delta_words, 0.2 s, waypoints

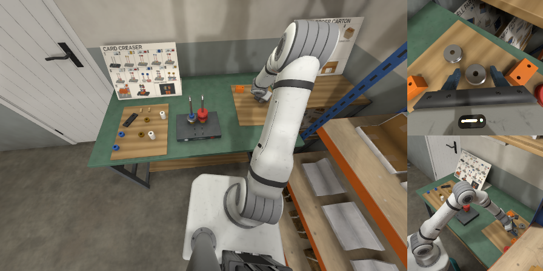R 375 611 667, 44 77 46, 72 0 -69, 70. Base. Camera 646, 0 85 53, 100 0 0

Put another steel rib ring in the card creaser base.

R down 7 ccw 1 B499500500
